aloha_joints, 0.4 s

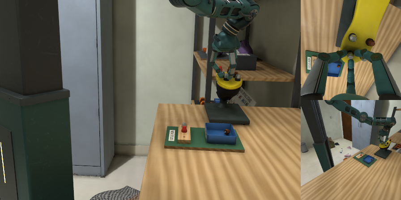R joints 17 55 33 31 -107 50, 619 -106 1006, 14 -2 -99, 41 -91 8, 23, tips 0 -20 152, 17 10 152, -17 10 153. Torso joints 814. Base. Camera -434 -690 1207, 71 66 -25, 68 -73 1
[0.297, 0.966, 0.572, 0.541, -1.866, 0.874, 0.16, 0.000, -0.020, 0.152, 0.017, 0.010, 0.152, -0.017, 0.010, 0.153, 0.814, 0.000, 0.000, 0.000]

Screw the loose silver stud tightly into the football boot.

[0.298, 0.962, 0.579, 0.547, -1.858, 0.894, 0.09, 0.000, -0.015, 0.152, 0.013, 0.008, 0.153, -0.012, 0.007, 0.153, 0.814, 0.000, 0.000, 0.000]
